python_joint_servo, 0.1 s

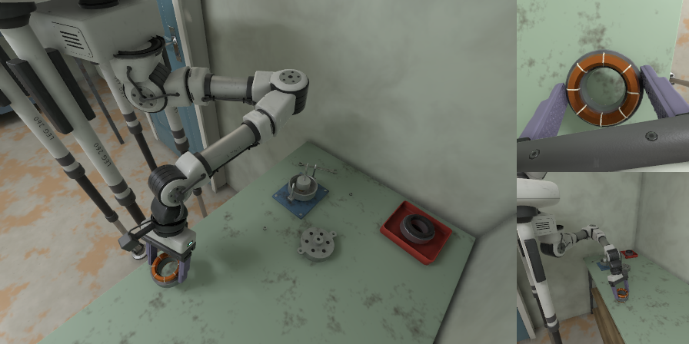R joints -26 92 99 138 104 61 -25, 473 -307 63, -1 -40 -92, -100 1 1, 79. Torso joints 630. Base. Camera 751 -406 624, -29 61 -74, 90 44 1
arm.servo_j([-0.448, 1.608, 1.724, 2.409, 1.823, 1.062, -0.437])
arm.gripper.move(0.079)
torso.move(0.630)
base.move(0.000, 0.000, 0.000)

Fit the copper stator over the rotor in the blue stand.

arm.servo_j([-0.566, 1.679, 1.614, 2.448, 1.688, 1.130, -0.520])
arm.gripper.move(0.069)
